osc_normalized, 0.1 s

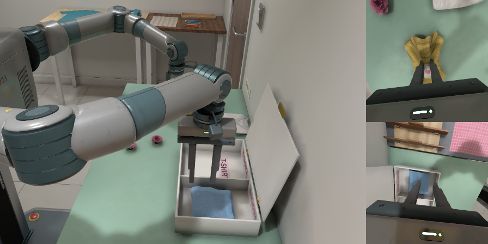R 682 -218 181, 0 0 -100, -100 0 0, 41. L 580 410 23, 1 1 -100, 4 -100 0, 19. Base. Camera 639 -818 723, -2 84 -54, 100 4 4

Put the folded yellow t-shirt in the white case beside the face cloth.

[0.000, 0.000, 0.000, 0.000, 0.000, 0.000, 0.35, 0.005, -0.001, 0.008, 0.000, 0.000, 0.000, 0.85, 0.000, 0.000, 0.000]
